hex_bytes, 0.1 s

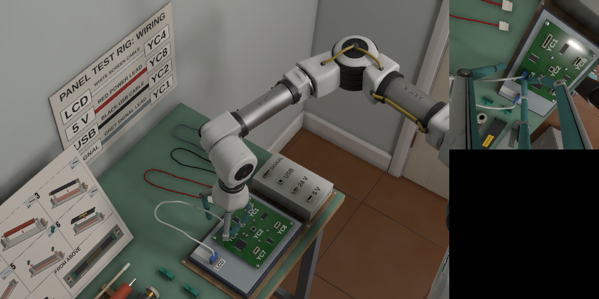R 10 1379 873, -5 100 6, 80 7 -59, 41, tips 0 -51 199, -3 17 199, -11 7 199. Base. Camera 1437, 0 78 63, 100 0 0

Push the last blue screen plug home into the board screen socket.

800800800800800800C378008008008008008007FA7F880C800800800
